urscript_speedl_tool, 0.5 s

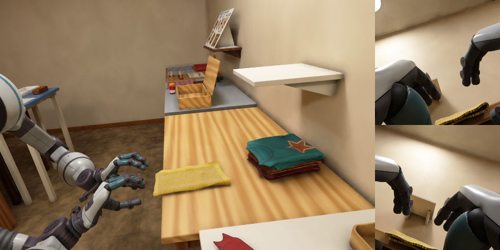R -204 484 584, 89 25 38, 26 -97 3, 64, tips 21 16 153, 30 100 155, 6 100 155. L -211 489 680, 94 25 -22, -26 97 -2, 65, tips 21 -15 153, 30 -101 155, 6 -101 155. Base. Camera 493, -3 40 92, 100 7 0

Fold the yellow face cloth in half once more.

speedl(in_tool([-0.009, 0.007, 0.022, -0.02, 0.00, 0.01]), a=5) # right
rq_move(117) # right
set_thumb([0.000, 0.000, 0.000]) # right
set_index([0.000, 0.000, 0.000]) # right
set_middle([0.000, 0.000, 0.000]) # right
speedl(in_tool([-0.002, -0.007, 0.021, 0.00, 0.02, 0.00]), a=5) # left
rq_move(117) # left
set_thumb([0.000, 0.000, 0.000]) # left
set_index([0.000, 0.000, 0.000]) # left
set_middle([0.000, 0.000, 0.000]) # left
set_base([0.000, 0.000, 0.000])
